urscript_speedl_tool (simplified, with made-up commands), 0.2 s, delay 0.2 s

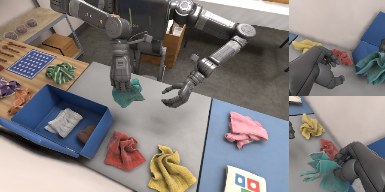R -73 460 348, 0 100 0, 2 0 -100, 11, tips 8 35 123, 21 60 126, 4 63 126, -13 59 123, -28 55 109. L 92 526 339, -85 53 6, 7 0 100, 32, tips 15 -23 125, 21 -70 125, 4 -70 125, -13 -71 122, -28 -72 110. Base. Camera 1514, 0 84 54, 100 0 0

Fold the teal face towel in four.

right: speedl(in_tool([-0.001, -0.002, -0.001, 0.00, 0.00, 0.00]), a=5)
right: rq_move(255)
right: set_thumb([0.000, 0.000, 0.000])
right: set_index([0.000, 0.000, 0.000])
right: set_middle([0.000, 0.000, 0.000])
right: set_ring([0.000, 0.000, 0.000])
right: set_little([0.000, 0.000, 0.000])
left: speedl(in_tool([0.002, 0.002, 0.001, 0.00, 0.00, 0.00]), a=5)
left: rq_move(170)
left: set_thumb([0.000, 0.000, 0.000])
left: set_index([0.000, 0.000, 0.000])
left: set_middle([0.000, 0.000, 0.000])
left: set_ring([0.000, 0.000, 0.000])
left: set_little([0.000, 0.000, 0.000])
set_base([-0.198, 0.014, 0.00])
